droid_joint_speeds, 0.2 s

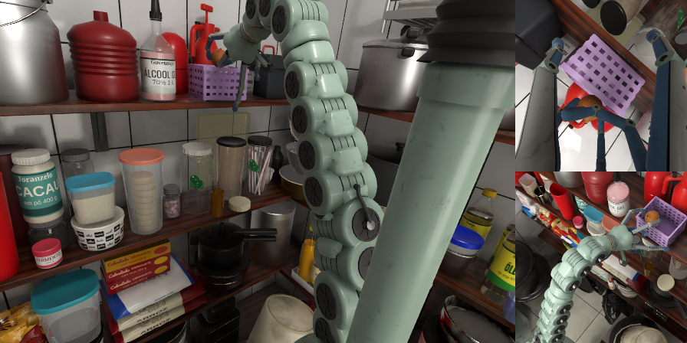R joints 19 9 -4 1 7 28 -77, 656 -114 1885, 86 -18 -47, 28 95 15, 122, tips 0 -112 189, 116 -38 181, -23 -31 116, -30 41 192, -49 -16 192. Torso joints 490. Camera -98 357 1927, 70 -60 -38, -62 -78 9

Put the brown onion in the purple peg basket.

[0.07, 0.07, -0.04, -0.02, -0.13, 0.01, 0.16, 0.41, 0.000, 0.000, 0.000, 0.000, 0.000, 0.000, 0.000, 0.000, 0.000, 0.000, 0.000, 0.000, 0.000, 0.000, 0.000, 0.000]
